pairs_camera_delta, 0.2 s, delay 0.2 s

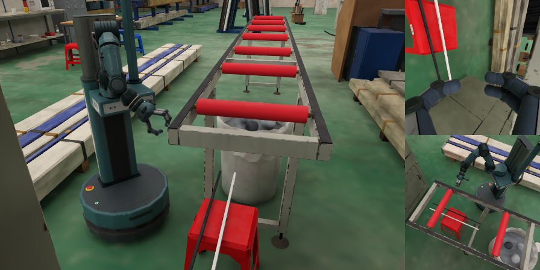R -136 -23 1077, 75 64 15, 63 -62 -47, 28, tips 0 -21 108, 10 21 109, -10 21 109. Camera 1320, 0 -89 -45

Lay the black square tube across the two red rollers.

position x=+0 y=+35 z=+18 grip=-1 thumb thumb_x=+0 thumb_y=+0 thumb_z=+0 index index_x=+0 index_y=+0 index_z=+0 middle middle_x=+0 middle_y=+0 middle_z=+0
